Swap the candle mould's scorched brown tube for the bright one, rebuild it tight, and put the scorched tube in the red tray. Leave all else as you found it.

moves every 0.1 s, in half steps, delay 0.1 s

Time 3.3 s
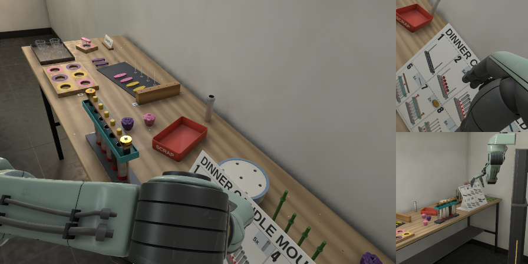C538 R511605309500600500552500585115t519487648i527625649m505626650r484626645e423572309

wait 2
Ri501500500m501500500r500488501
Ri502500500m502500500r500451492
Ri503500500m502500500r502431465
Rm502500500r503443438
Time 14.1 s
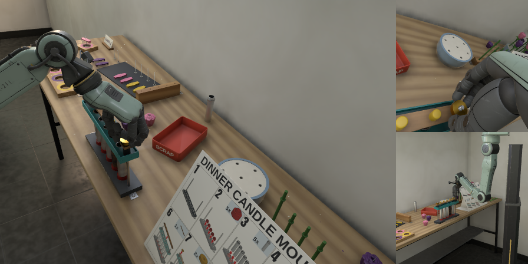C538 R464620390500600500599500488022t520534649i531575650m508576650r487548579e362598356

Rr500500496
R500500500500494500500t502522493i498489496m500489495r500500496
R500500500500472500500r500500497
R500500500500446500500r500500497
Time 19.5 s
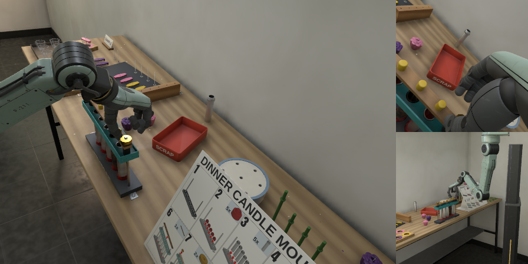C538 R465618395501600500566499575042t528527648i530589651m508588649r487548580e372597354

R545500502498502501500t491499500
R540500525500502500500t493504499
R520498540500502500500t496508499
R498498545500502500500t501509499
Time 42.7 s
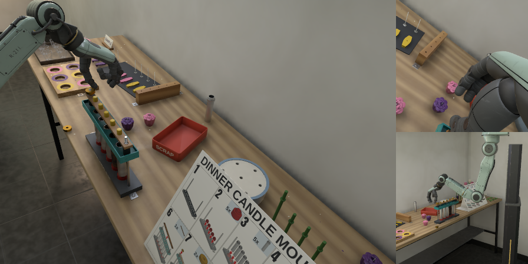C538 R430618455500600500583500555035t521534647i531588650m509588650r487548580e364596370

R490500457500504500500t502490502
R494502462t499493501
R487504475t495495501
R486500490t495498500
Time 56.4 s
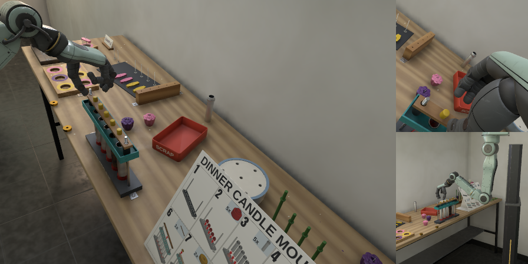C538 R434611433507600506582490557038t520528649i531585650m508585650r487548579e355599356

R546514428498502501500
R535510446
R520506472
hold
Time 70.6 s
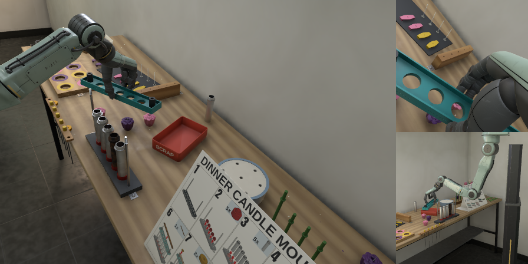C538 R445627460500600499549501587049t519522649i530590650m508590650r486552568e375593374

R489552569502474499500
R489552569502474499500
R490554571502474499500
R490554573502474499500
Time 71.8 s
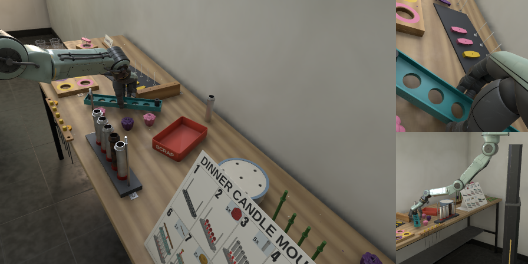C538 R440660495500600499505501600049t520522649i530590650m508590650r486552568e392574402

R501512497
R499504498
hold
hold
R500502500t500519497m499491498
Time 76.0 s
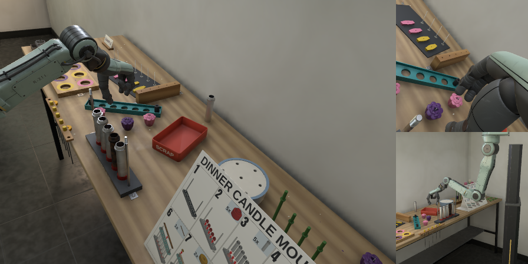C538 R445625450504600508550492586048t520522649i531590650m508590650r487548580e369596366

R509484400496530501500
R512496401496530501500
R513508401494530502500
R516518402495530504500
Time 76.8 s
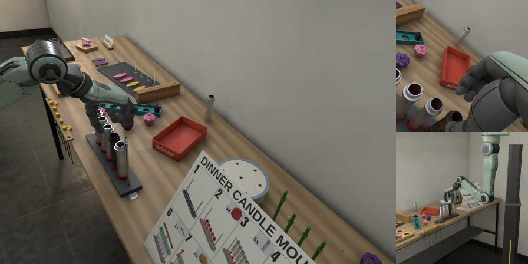C538 R450626410503600503581496558048t520522649i531590650m508590650r487548580e354599352

hold
hold
hold
R501514497
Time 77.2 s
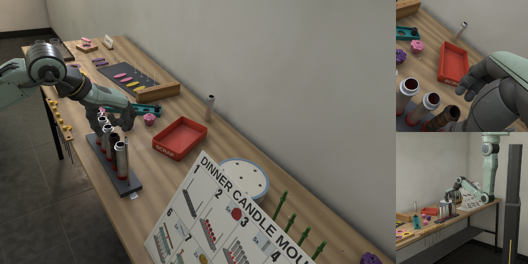C538 R450627409503600502582497557048t520522649i531590650m508590650r487548580e353599352

R501530497
R500538500
R500538500t500502500i500498500m500498500
R500534500t500505500i500494500m500495500
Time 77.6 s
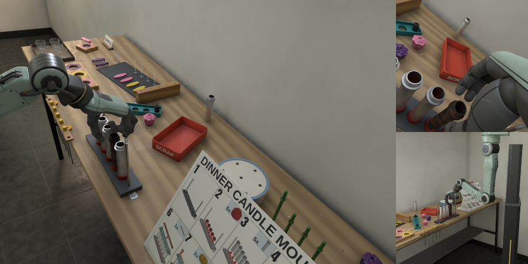C538 R450633408502600501582497557048t520522649i531590650m508590650r487548580e352599351

R502528499t500509500i500491500m500492500
R502516499t499511500i500490500m500490500
Rt499510500i500494500m500495500
Rt500504500i500494500m500495500
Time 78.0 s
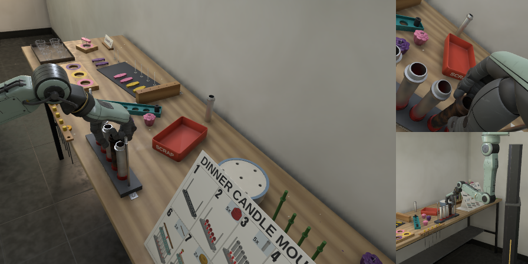C538 R451638408503600502582497557027t519533649i531579650m508580650r487548580e351599351

Rt500499500i500499500m500499500
Rt501511497i499493498m500493498r500500499
Rt502523493i499488497m500489496r500500496
R500498500t501515496i499492498m500493498
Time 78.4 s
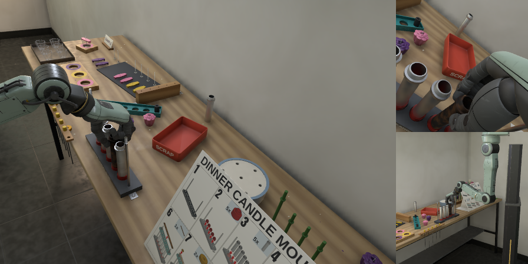C538 R451638408503600502582497557019t519537648i530575650m508576650r487548579e351599350

R498484501t501514496i499492498m500493498r500500496
R501470504m500493497r500500497
R516466511t501513496i499493498r500500497
R532472521t501511497i499494498m500494498r500501497
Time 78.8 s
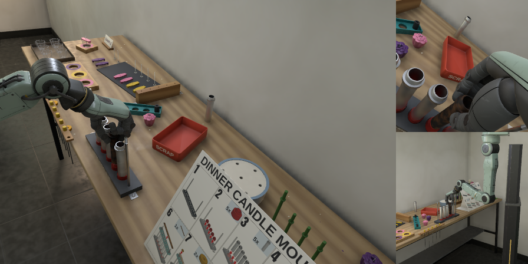C538 R451634409503600502582497557018t519538648i531574650m508576650r487548574e351599351

R550482536500502500500m500495498r500501497
R560490548500508500500r500501497
R545494546500520500500t501510497i499495498r500501497
R521498539501530497500
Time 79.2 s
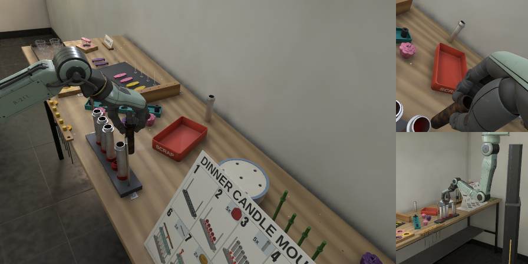C538 R462631417502600501585497552019t519537648i531574650m508576650r487550570e363598357

R506500536501534497500r500501498
R502500533501534497500t502512497i498494499m500494498r500502499
R502502527499530498500t502515496i498493498m500493497
R503502522500524500500i498492498
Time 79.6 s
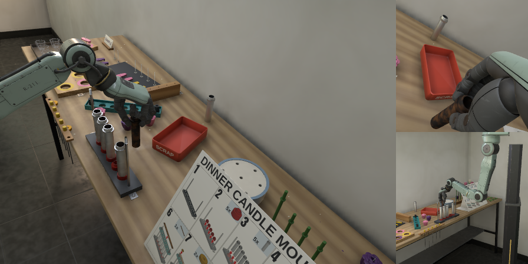C538 R464631425504600501596496529019t520537648i531575650m508576649r487552568e367597362

R503500514502514499500
Rt501514496i499493498
hold
Rt501512497m500494498
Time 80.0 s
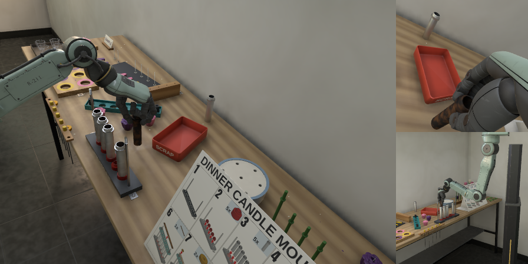C538 R464631427504600501598496521018t520537648i531574650m508575649r487552568e368596364

Ri499494498 B501500500
B507500500
Rt501511497m499495498 B519500500
B531500500
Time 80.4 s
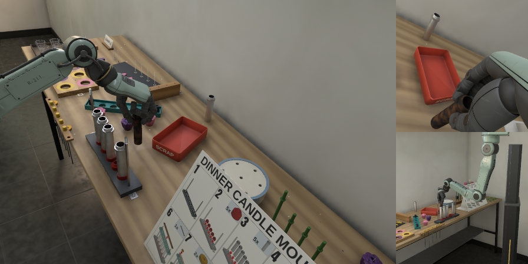C538 R465631429504600502598495521019t520537648i531574650m508576649r487552568e368596365

R504506507498500501500 B541500500
Rt501512497 B548500500
B552500499
R500498500 B551500499
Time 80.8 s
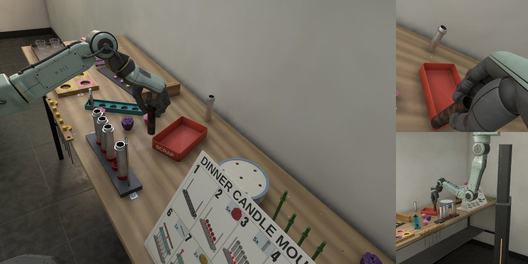C538 R476631446504600501598496521019t520537648i531574650m507575649r487552568e377596380

B547500500
B539500500
B529500500
B516500500
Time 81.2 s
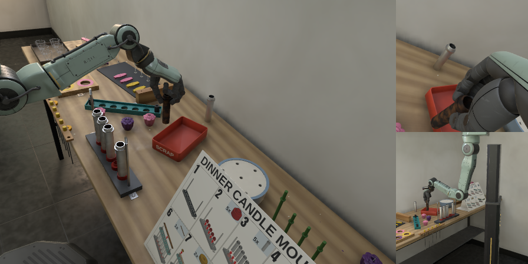C538 R486631462504600501598496521019t520537648i531574650m507575649r487552568e389596398

hold
hold
hold
hold
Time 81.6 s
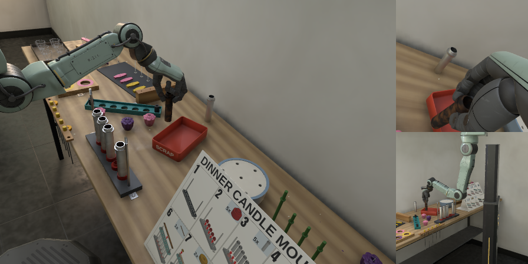C538 R487631463504600501598496521019t520537648i531574650m507575649r487552568e391596401

hold
R503504514500508500500
R501506523500518500500
R500508532500524500500
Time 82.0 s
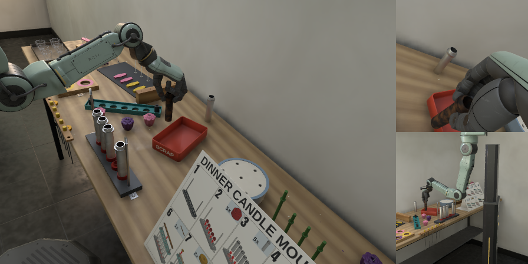C538 R487632466504600501599496516019t520537648i531574650m507575649r487552568e391596402

R500512538500530500500
R501514540500532500500
R500516538500530500500
R499526530500526500500
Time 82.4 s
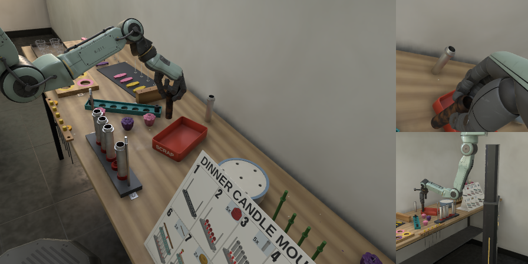C538 R487635474504600500600496494019t520537648i531574650m507575649r487552568e395594409

R496538520500520500500
R497540509500510500500
R499534504
R500526500
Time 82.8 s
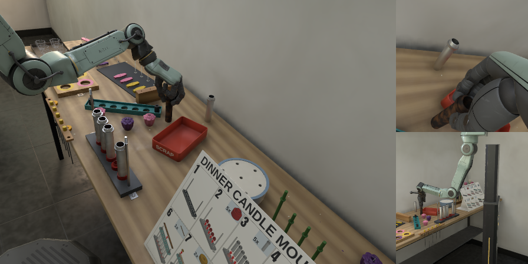C538 R487643478504600499598496481019t520537648i531574650m507575649r487552568e397592415

R500516500t500509498i499495499m500496499
R499508498t500503499i500498499m500499499
Rt500499500i500501500m500501500
hold
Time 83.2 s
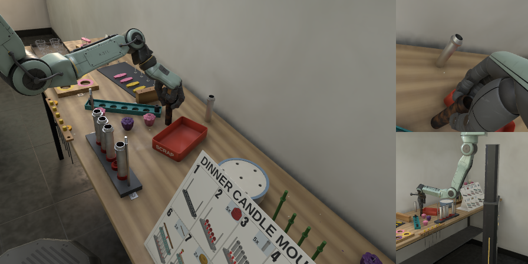C538 R487646478504600499598496482020t519537648i531575650m507576649r487552568e397592415

Ri500501500m500501500
Rt500499500i500501500m500501500
Rt500497500i500503500m500503500
Rt500492500i500508500m500507500r500498503
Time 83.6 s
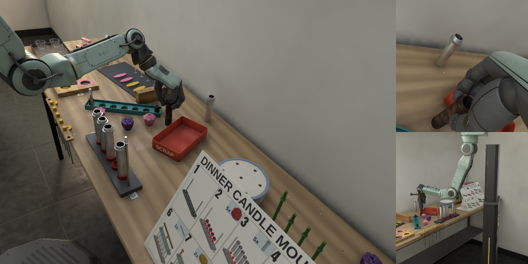C538 R487646478504600499598496482023t519535648i531577650m507578650r487552568e397592415

Rt500490500i500510500m500510500r500497507
Rt500490500i500510500m501509500r500497508
Rt500494500r500499507
Rr500500505
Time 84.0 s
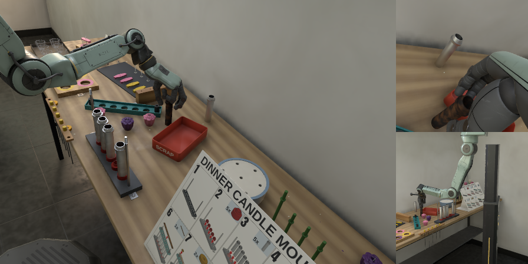C538 R487646478504600499598496482045t519524649i531588650m508589650r487549575e397592415

Rr500500503
hold
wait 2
R500474500
R501448502
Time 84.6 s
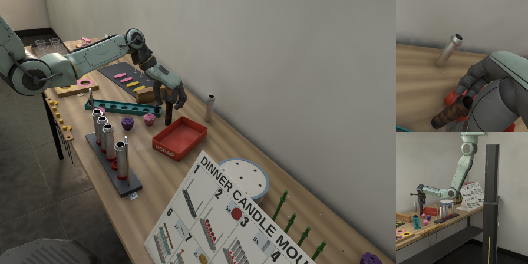C538 R487646478504600499598496482048t519522649i531590650m508590650r487549579e397592415

R507434502
R518434504
R551454513
R583478523
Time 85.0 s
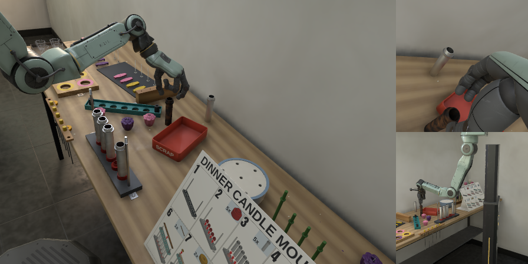C538 R489633478504600500598496482048t519522649i531590650m508590650r487549579e399591416

R600492528500502500500
R604494529
R595498525
R583502523499502498500
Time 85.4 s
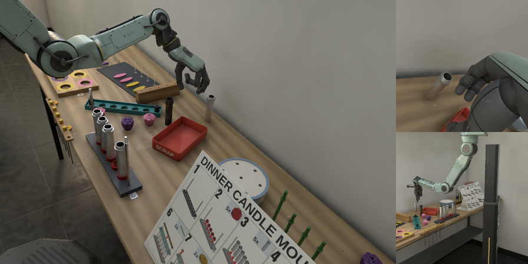C538 R509630484503600499598496481048t519522649i531590650m508590650r487549579e414581427

R570508521
R555520520
R543528515502500499500
R524520509
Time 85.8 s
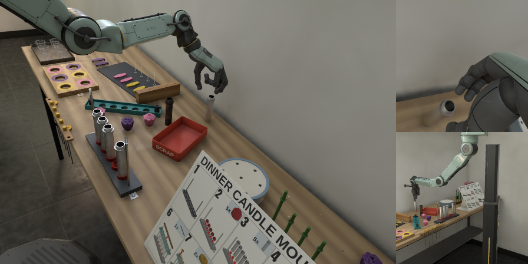C538 R525632489503600498598496480048t519522649i531590650m508590650r487549579e428568435

R507506502
hold
hold
R497516499
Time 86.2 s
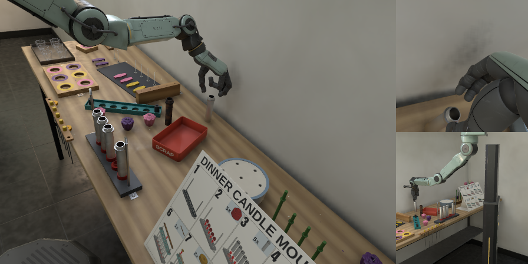C538 R528634489503600499598497480048t519522649i531590650m508590650r487549579e431564437

R497532497
R497538497
R499536498t500502500i500498500m500499500
R499532498t500505500i500495500m500495500
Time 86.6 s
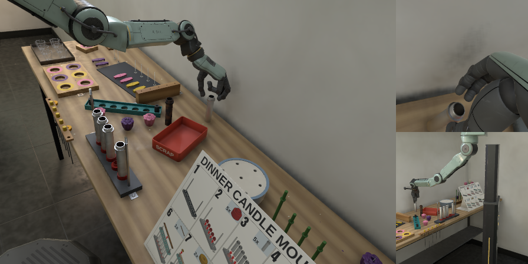C538 R528640489504600499598496480048t519522649i531590650m508590650r487549579e431564437

R500526500t500508500i500492500m500492500
R500516500t500510500i500490500m500490500
R500506500t500510500i500490500m500490500
Rt501510498i499495499m500495499r500500499
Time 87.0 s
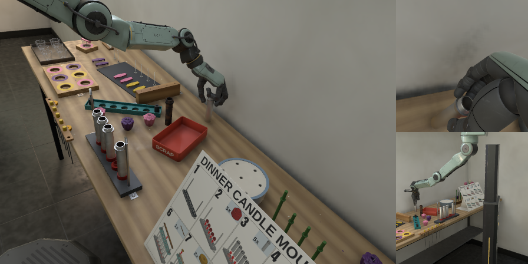C538 R528646489503600499598496480032t519530649i531581650m508582650r487549579e433561439

Rt500498500i500499500m500499500r500500501
Rt500499500i499500500m500499500
Rt501516496i499491498m499491497r500500499
R500496500t504535487i498482494m499483493r500500496
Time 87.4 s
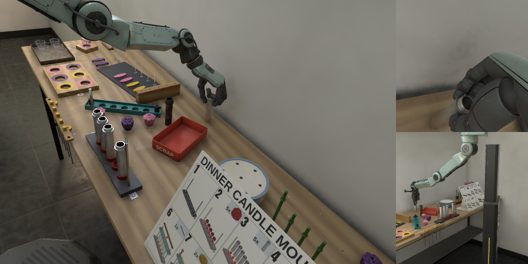C538 R528646489504600499598496480023t519534648i531577650m508577650r487549580e433561438

R500480500t505541481i497478492m499480490
R500464500t504535485i497481493m499483492r500500496
R491462492500496500500t503530488i497483494m499483493r500500497
R482466485500492500500t502525491i497486496m499487495r500500497
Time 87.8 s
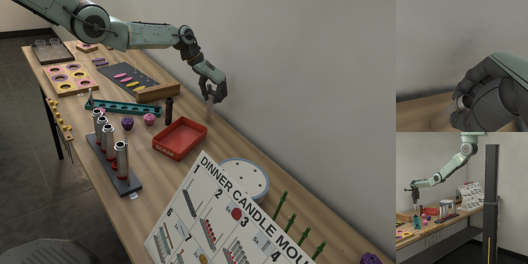C538 R528642489504600499598496480016t520540647i531574649m508575649r487549575e432563437

R477470482500488500500t502520493i498489496m500490496r500501497
R474476479500484500500t501513496i499492497m500492497r500501497
R465482471500482500500t500508498i499494498m500495498r500501497
R459484465500480500500t500507498i499495499r500501497
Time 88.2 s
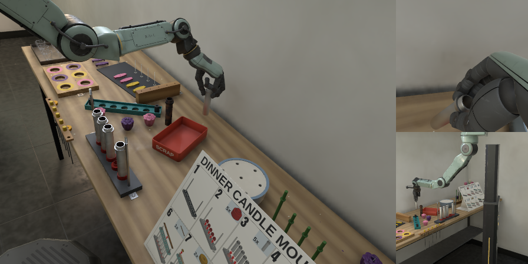C538 R523635485504600500599496489017t520538648i531575649m508575649r487550571e424574429

R453486461501474502500
R447488454501470502500t501510497i499494498r500501498
R448488456500472500500t501512497i499493498m500494498
R460492467500478500500t501514496
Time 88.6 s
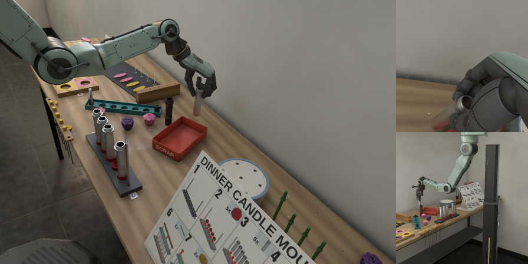C538 R513631476504600501600496508018t520537648i531574650m508574649r487551568e413586417

R475496481498486501500t501515496i498492498m499493497
R491500492
Rt501514496
R503500501501500502500i499493498m500494498
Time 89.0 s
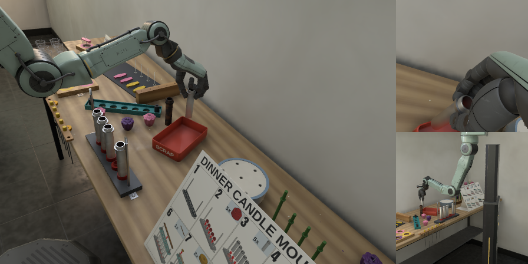C538 R507630471505600501598495520018t519538648i530574650m508574649r487551567e407590411

R500500500t501512497
hold
hold
Rt501511497i499494498m500495498 B499500500
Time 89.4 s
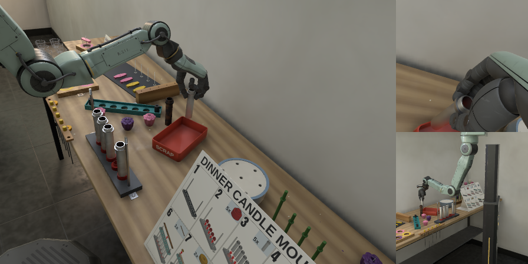C538 R507630471504600501598496520018t519537648i531574650m508574649r487551567e407590411

Rt501510497 B493500500
Ri499495498m500496498 B481500500
B469500500
Rt501511497i499494498m500495498 B458500499
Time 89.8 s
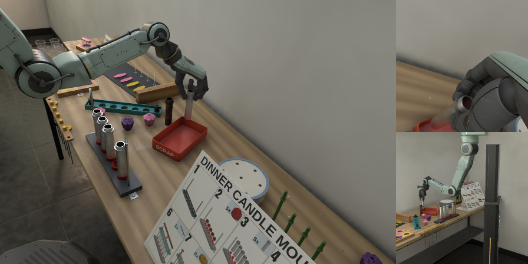C538 R505631469503600500598497520018t519537648i531574650m508574649r487551567e405590408

Rt501515496i499492498m500493498 B452500499
Rt502517495i499490497m500492497 B448500500
B450500500
Rt501516496i498491498 B454500500
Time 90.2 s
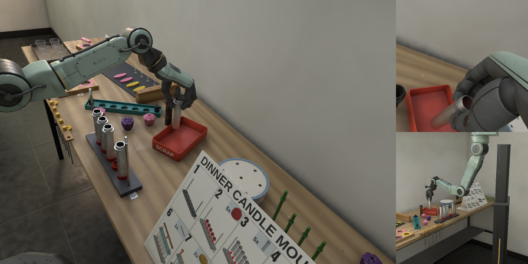C538 R494630450504600501598496520017t520538648i531574650m508574650r487551567e394590391

Rt501514496i498492498m500493497 B462500499
Rt501513496 B473500500
Rt501510497i499494498m500495498r500501500 B485500500
Rt501508498i499495498m500496499
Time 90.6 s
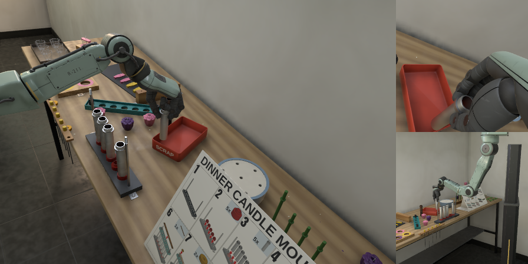C538 R485630435504600501598496519018t519537648i531574650m508574649r487551567e385590376

Rt501508498i499496498
hold
Rt501509498i499495499
Rt501511497i499494498
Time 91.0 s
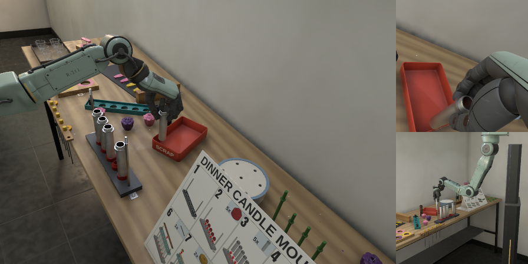C538 R485631435504600501598496520018t520537648i531574649m508574650r487552567e385590375

Rt501512497i499493498m500494497
Rt501511497i499494498
Rm500495498
Rt501512497
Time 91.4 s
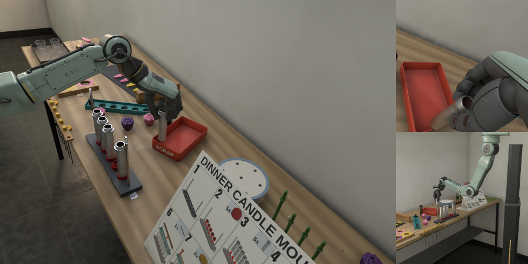C538 R485630435504600501598496519018t520537648i531574649m509574649r487552567e385590375

hold
R491498490500496500500
R475500481500488500500
R457504466500476500500
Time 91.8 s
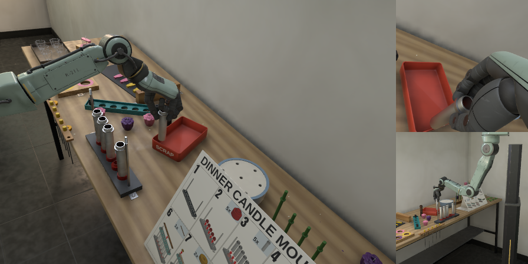C538 R484630434504600501598496521018t520537648i531574649m509574650r487552567e384590374

R440506452500468500500
R432506442500464500500
R430506441501462502500
R434506448501468502500
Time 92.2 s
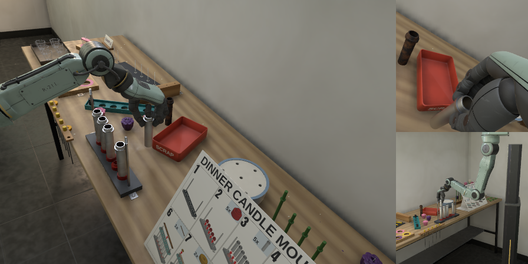C538 R472631425504600502591496542018t520537648i531574649m509574650r487552567e373596364

R446508459501480502500
R453508465499492503500
R454508469498498501500
R457508472
